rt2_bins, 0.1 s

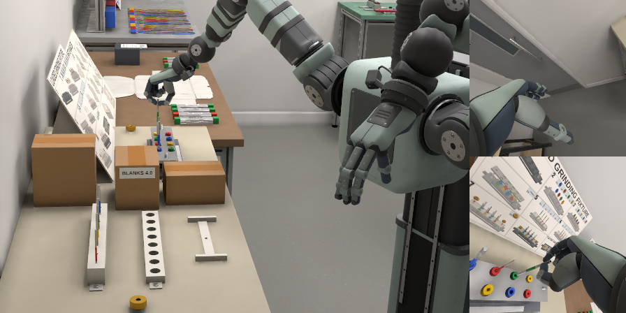R 276 -691 147, 8 -10 -99, 65 -74 13, 0, tips 15 30 91, 16 44 92, 6 36 59, -8 35 53. L 470 381 330, 0 0 -100, -97 -23 0, 81, tips 13 10 103, 18 -89 104, 3 -89 105, -11 -90 102. Base. Camera 1155 1148 718, -49 -80 -33, -86 51 4

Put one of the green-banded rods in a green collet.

0 128 128 126 128 128 128 255 128 128 128 128 128 128 128 128 128 128 128 128 128 128 128 128 128 128 0 128 128 128 128 128 128 128 128 128 128 128 128 128 128 128
